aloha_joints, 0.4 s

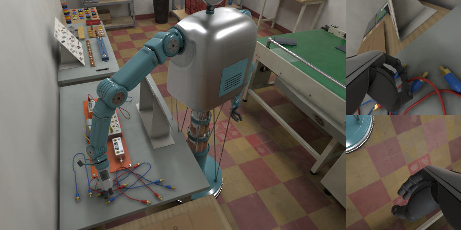R joints -14 15 -1 33 0 -23 1, -22 -415 603, -68 -22 -70, 73 -11 -67, 25, tips 15 27 124, 21 67 125, 4 67 126. L joints -12 73 -72 54 -81 39 -31, -86 672 807, 0 0 -100, 98 -17 0, 0, tips 19 -38 107, 23 -51 108, 7 -45 63. Torso joints 470. Base. Camera -698 800 1795, 57 -48 -67, -63 -78 2
[-0.213, 1.268, -1.259, 0.946, -1.414, 0.682, -0.542, 0.00, 0.019, -0.038, 0.107, 0.023, -0.051, 0.108, 0.007, -0.045, 0.063, -0.245, 0.255, -0.026, 0.575, 0.004, -0.407, 0.019, 0.26, 0.015, 0.027, 0.124, 0.021, 0.067, 0.125, 0.004, 0.067, 0.126, 0.470, 0.000, 0.000, 0.000]

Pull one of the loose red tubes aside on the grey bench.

[-0.219, 1.289, -1.275, 1.010, -1.449, 0.661, -0.477, 0.00, 0.019, -0.044, 0.103, 0.021, -0.045, 0.104, 0.007, -0.044, 0.063, -0.245, 0.255, -0.026, 0.574, 0.004, -0.407, 0.019, 0.26, 0.015, 0.027, 0.124, 0.021, 0.067, 0.125, 0.004, 0.067, 0.125, 0.470, 0.000, 0.000, 0.000]
